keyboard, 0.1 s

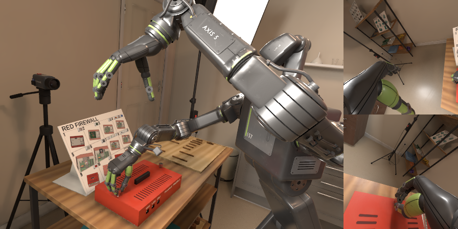R -143 471 670, -5 100 -8, -78 -8 -62, 11, tips 16 34 124, 24 60 126, 6 60 126, -10 43 56, -22 42 51. L -96 90 486, 0 100 0, 97 0 23, 96, tips 15 12 123, 21 -106 124, 4 -106 125, -13 -107 122, -28 -104 102. Base. Camera 568, 3 25 97, 99 -11 0

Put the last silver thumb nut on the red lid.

R> x11
